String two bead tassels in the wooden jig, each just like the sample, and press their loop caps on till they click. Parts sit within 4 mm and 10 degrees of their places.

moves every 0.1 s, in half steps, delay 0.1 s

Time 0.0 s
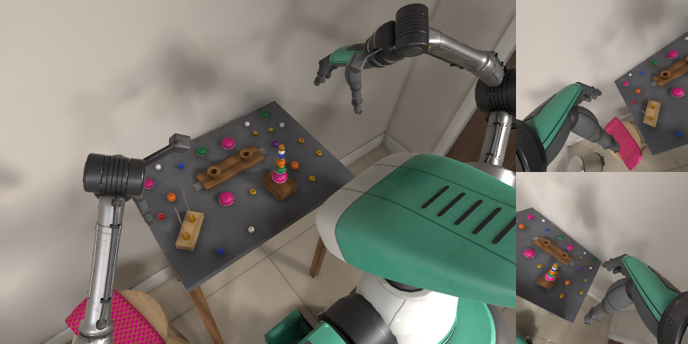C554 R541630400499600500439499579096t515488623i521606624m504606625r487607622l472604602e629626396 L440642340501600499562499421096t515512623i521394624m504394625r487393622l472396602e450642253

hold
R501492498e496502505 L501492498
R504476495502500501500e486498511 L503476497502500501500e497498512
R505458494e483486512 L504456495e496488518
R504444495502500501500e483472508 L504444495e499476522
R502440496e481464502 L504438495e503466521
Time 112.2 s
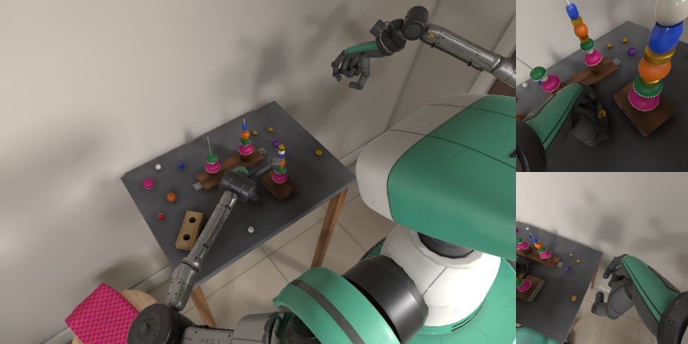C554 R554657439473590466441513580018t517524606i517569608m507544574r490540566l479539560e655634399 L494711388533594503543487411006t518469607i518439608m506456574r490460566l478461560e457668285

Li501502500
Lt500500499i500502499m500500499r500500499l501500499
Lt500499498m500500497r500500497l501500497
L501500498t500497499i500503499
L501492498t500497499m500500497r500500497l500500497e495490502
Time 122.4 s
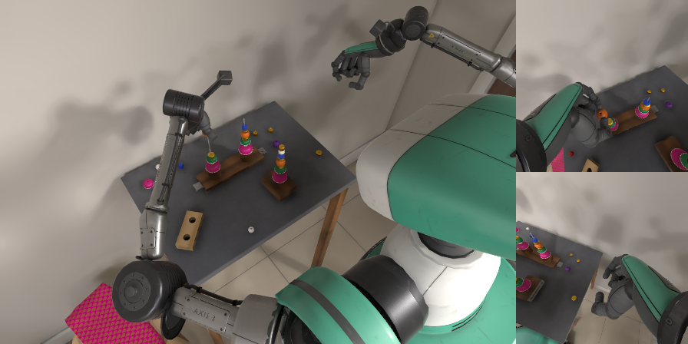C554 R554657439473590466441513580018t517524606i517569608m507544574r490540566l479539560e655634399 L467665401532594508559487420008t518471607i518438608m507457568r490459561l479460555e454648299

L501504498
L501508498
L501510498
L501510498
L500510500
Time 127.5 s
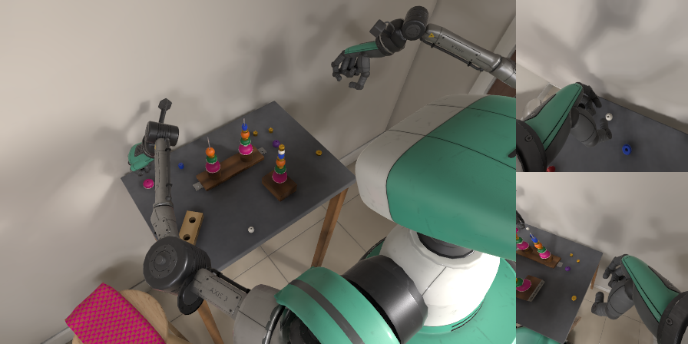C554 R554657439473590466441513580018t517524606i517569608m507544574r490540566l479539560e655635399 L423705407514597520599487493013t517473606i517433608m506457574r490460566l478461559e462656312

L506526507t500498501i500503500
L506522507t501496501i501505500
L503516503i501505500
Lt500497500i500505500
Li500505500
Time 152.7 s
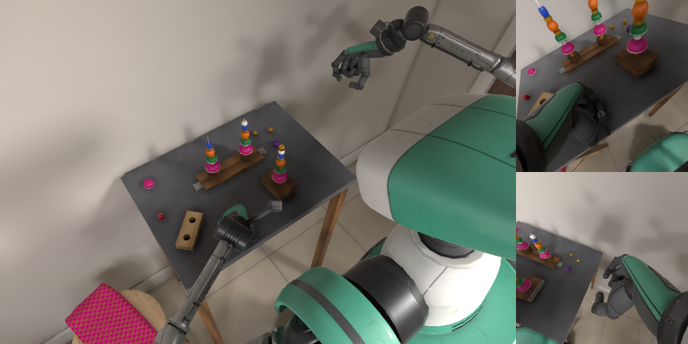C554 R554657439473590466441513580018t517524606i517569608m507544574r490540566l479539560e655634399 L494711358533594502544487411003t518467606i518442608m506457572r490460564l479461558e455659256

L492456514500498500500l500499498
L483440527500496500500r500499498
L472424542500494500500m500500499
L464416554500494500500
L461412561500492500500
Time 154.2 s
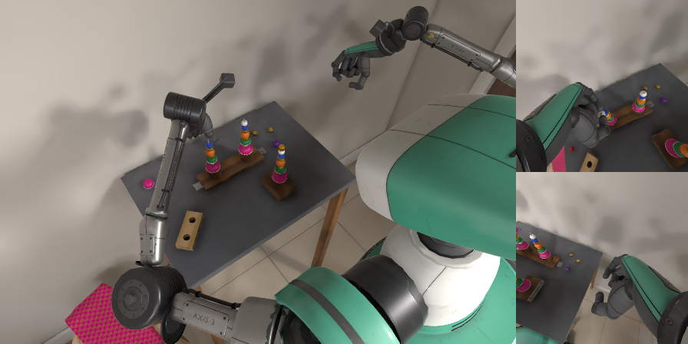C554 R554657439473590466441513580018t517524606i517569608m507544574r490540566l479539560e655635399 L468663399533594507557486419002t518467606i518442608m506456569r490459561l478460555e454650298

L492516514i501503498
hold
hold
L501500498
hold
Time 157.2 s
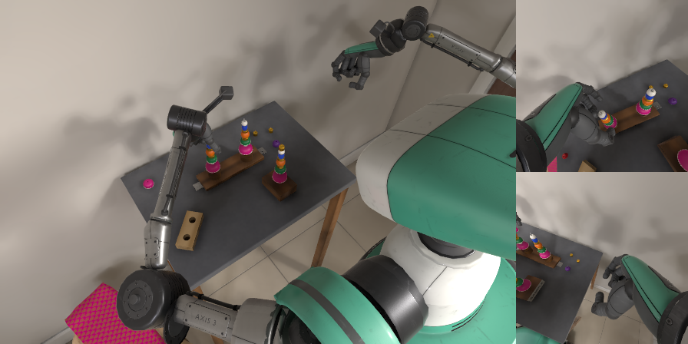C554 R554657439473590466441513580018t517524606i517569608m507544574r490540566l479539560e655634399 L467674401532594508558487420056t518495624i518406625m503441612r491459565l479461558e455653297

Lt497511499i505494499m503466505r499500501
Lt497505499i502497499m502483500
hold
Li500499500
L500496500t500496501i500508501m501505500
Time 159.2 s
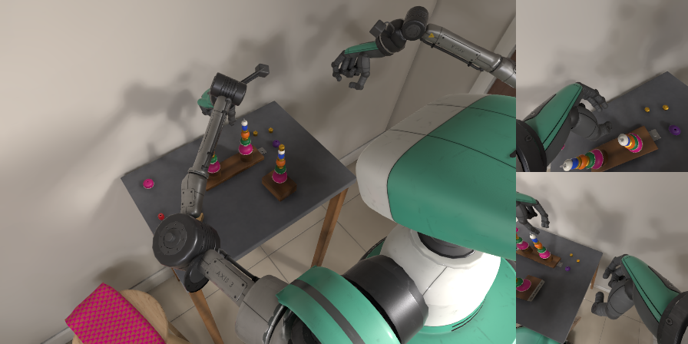C554 R554657439473590466441513580018t517524606i517569608m507544574r490540566l479539560e655634399 L477675426512599508559499419025t515475624i524435625m506434625r490459566l478461559e466649321

L524528533498500505500t500499500i500499500m501500500r500501500l500500501e528494530
L528528530498500505500m500499500l500500501
L529530529497500507500r500500502
L532530526497500507500
L532532521498500505500
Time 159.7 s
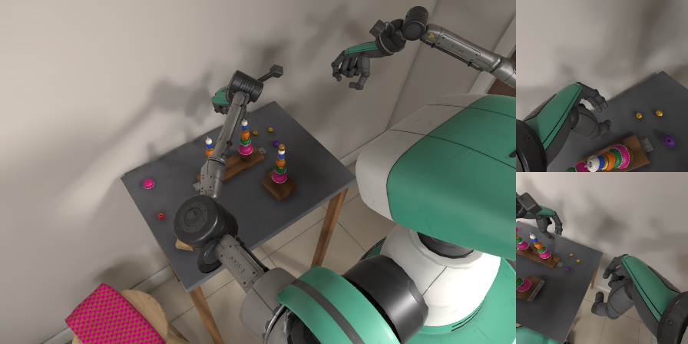C554 R554657439473590466441513580018t517524606i517569608m507544574r490540566l479539560e655635399 L484683435506600504559500419023t515472624i524434625m506434625r490460566l479461559e476648331

L533534519498500505500
L534534518498500505500
L533534515498498505500
L531538514496498505500
L527540512
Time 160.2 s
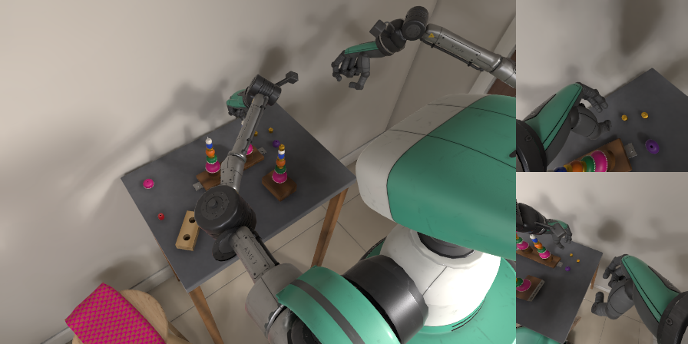C554 R554657439473590466441513580018t517524606i517569608m507544574r490540566l479539560e655635399 L492693440502600501559500419023t515472624i524434625m506434625r490460566l479461559e485650336

L523538508498500504500e521500512
L514532504e510494507
L505520502e505494504
L502512501
hold
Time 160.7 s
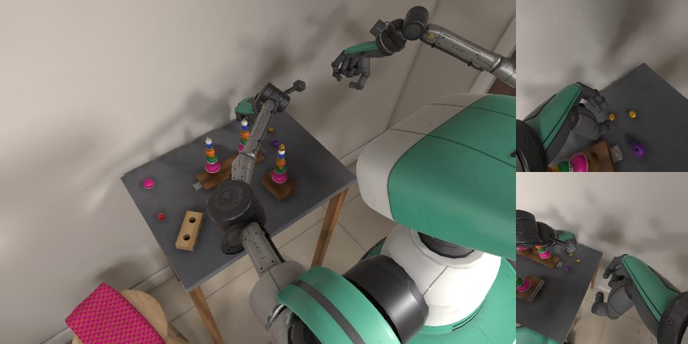C554 R554657439473590466441513580018t517524606i517569608m507544574r490540566l479539560e655634399 L495700441500600500559500419023t515472624i524434625m506434625r490460566l479461559e488650338

hold
L500508500
L500518500e501498503
L500528500e501494503
L500528500t500497500i500503500m500502500e501494503
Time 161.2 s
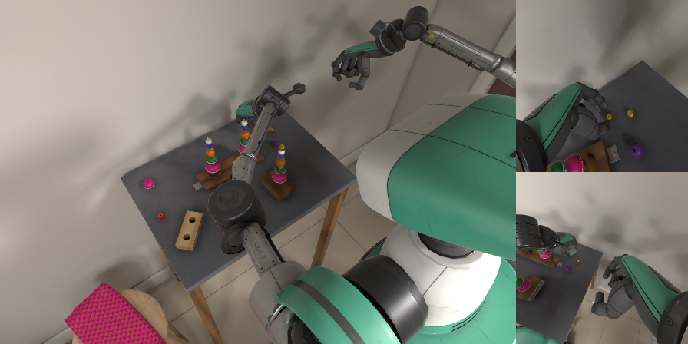C554 R554657439473590466441513580018t517524606i517569608m507544574r490540566l479539560e655634399 L496703441500600500559500419023t515472624i524434625m506434625r490460566l479461559e488650338

L500522500t500495500i500505500m500504500e502500501
L500514500i500505500
Lt500496500i500505500m500504500
Lt500496500i500505500m500504500
Li500505500m500504500
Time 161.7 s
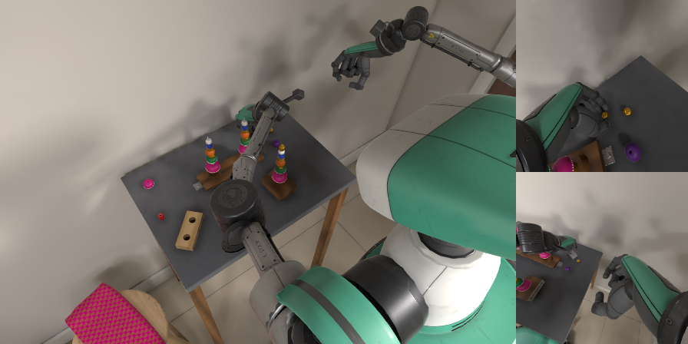C554 R554657439473590466441513580018t517524606i517569608m507544574r490540566l479539560e655634399 L495707441500600500559500419012t515467624i524441626m506439625r490460566l479461559e489650338

Lt500496500i500506500m500504500
Lt500501500i500501500m500504500
Lt500498499i499502499m501500500
Lt501493498i499503499m500501499r500500498l500500499
L501490498t501493498m500500499r500500497l501500497
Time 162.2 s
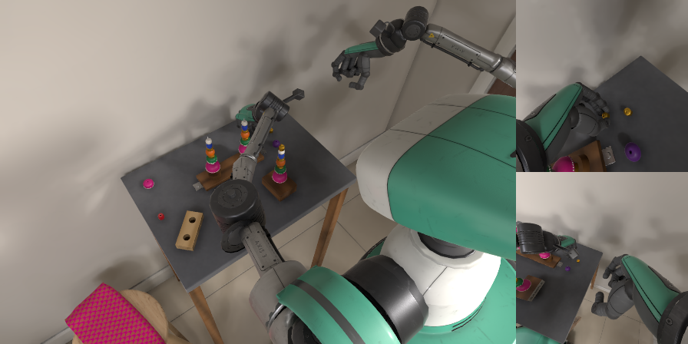C554 R554657439473590466441513580018t517524606i517569608m507544574r490540566l479539560e655634399 L495707441500600500559500419007t515466624i524444626m507442625r490460566l478461559e489650338

L498478499500502500500t500495499
L492458498499508502500m500502499r500500497
L485444495499516502500r500499498l500499498
L475430488499524502500t501496499r500499498
L464424482499532502500
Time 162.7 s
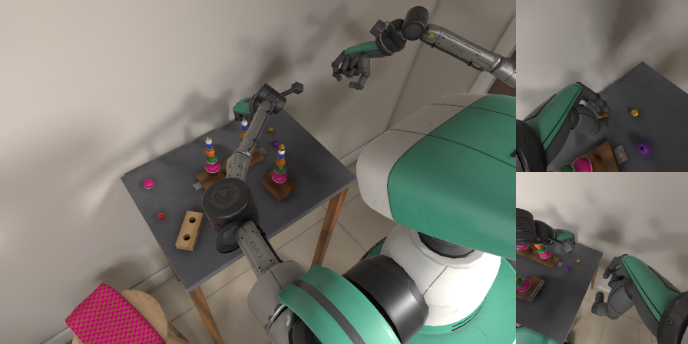C554 R554657439473590466441513580018t517524606i517569608m507544574r490540566l479539560e655634399 L493698441499600500553500415007t515465624i524444626m506442625r490460562l479460555e486647337

L459426475499536502500t501495499e441470464
L456430467498536499500r500499499
L457436459498536499500t501494498m500503499l500500499
L458442452499538497500r500499498
L459446446501538498500
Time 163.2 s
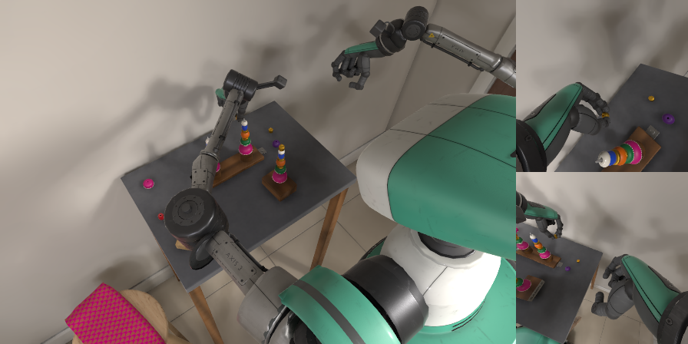C554 R554657439473590466441513580018t517524606i517569608m507544574r490540566l479539560e655634399 L483680432498600500524500403006t515465624i524444626m507442625r490458560l478460554e471641328

L459448441501536498500
L461450436498536499500
L463450432498538499500
L466452430498538499500e463488446
L468456430499536497500
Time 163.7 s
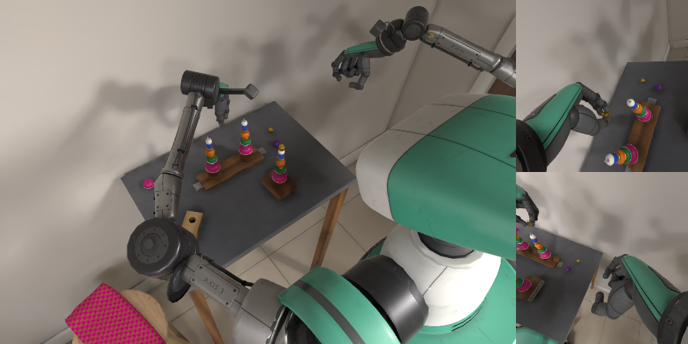C554 R554657439473590466441513580018t517524606i517569608m507544574r490540566l479539560e655634399 L472665415499600501487501401006t515465624i524444626m507442625r490458559l478460554e457639310

L472464437496532498500
L476472447498526499500
L482486459498520499500
L486498467498516499500
L493508481498510499500
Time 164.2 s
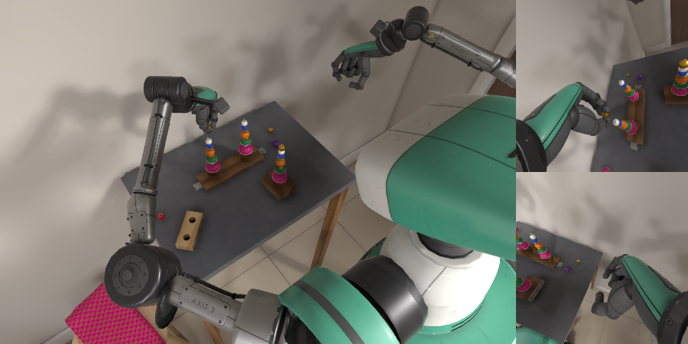C554 R554657439473590466441513580018t517524606i517569608m507544574r490540566l479539560e655635399 L467659402499600501466500406006t515465624i524444626m507442625r490458559l478460554e453639301

L497514492
L499512497
L499504497498500499500
hold
hold
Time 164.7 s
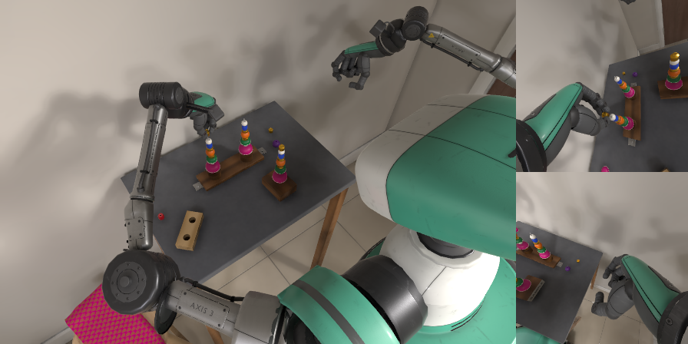C554 R554657439473590466441513580018t517524606i517569608m507544574r490540566l479539560e655635399 L466662400500600500464499407006t515465624i524444626m507442625r490458559l478460554e453640300

L502502501
L502506501
L502510501
L500510500
L501508498
L501508498
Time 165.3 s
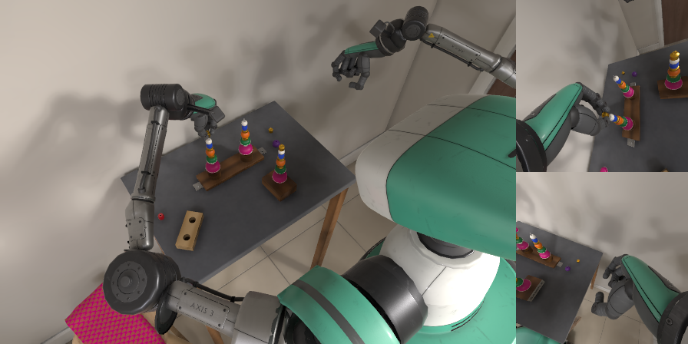C554 R554657439473590466441513580018t517524606i517569608m507544574r490540566l479539560e655635399 L467663401500600499464499407006t515465624i524444626m507442625r490458559l478460554e453641300

L500508500
L500506500t501496499m499502499
L500504500t500499500i500501500m500501500
Lt500501500i500499500m500499500
Lt500501500i500499500m501498500
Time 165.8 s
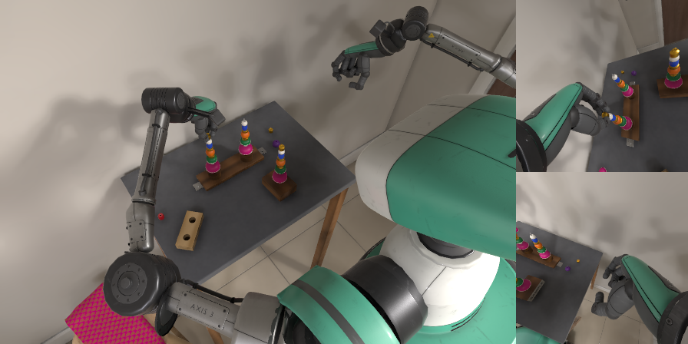C554 R554657439473590466441513580018t517524606i517569608m507544574r490540566l479539560e655635399 L467665401500600499464499407007t515465624i524444626m506442625r490458559l478460554e453641300

Lt500502500i500498500m500498500
Lt500502500i500497500m500497500
Lt500503500i500497500m500497500
Lt500501500i500495500m500498500r500500502l500500502
Li500496499
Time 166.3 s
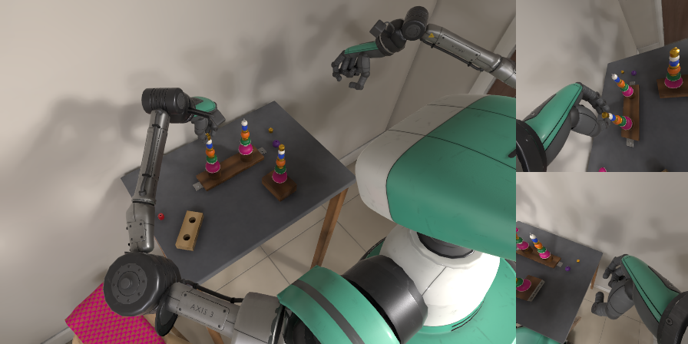C554 R554657439473590466441513580018t517524606i517569608m507544574r490540566l479539560e655635399 L467665401500600499464499407014t515469624i524440626m507438625r490458559l478460554e453641300

L499494502
L499492502t500496500i500507499m500504500r500502505l501501504
Lt500495500i500505500m500505500
Lt500495500i499505500m500505500r500501504
Lt500495500i499505500m500505500
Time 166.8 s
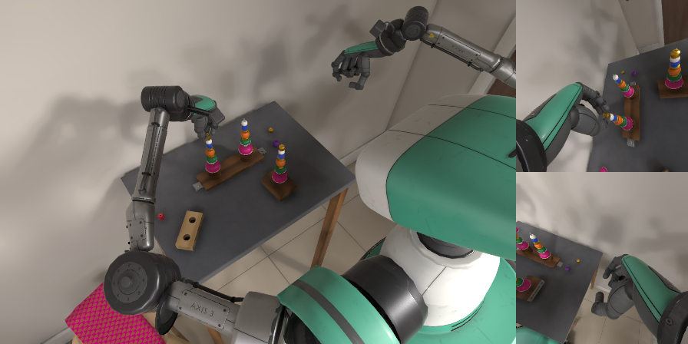C554 R554657439473590466441513580018t517524606i517569608m507544574r490540566l479539560e655635399 L467664401500600499464499407008t515465624i524442625m507441625r490460565l479461559e453641300

Lt500496500m500505500
Lt500499500i500502500m500501500
Lt500495498i500501499m499502499r500500499
Lt501492497i499502499m499503498r500500497l500500498
L498502499
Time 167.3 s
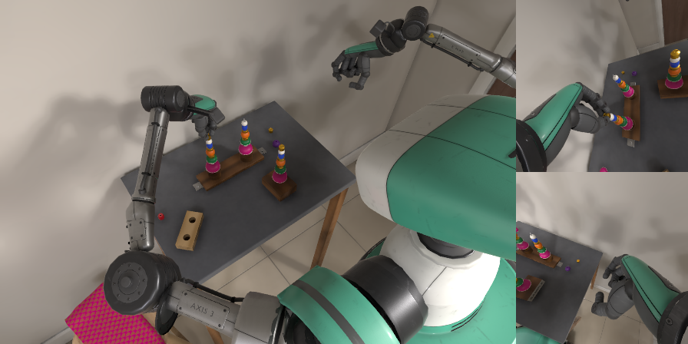C554 R554657439473590466441513580018t517524606i517569608m507544574r490540566l479539560e655635399 L467664401500600500464499407003t515463625i524445625m506444626r490460566l479461559e453641300

L498508499t501493498i499503499m500504498r500500497l501500497
L500514500r500500497
L500520500500500500500t500494498r500500497l501499498
L498526499l500499498
L498528499
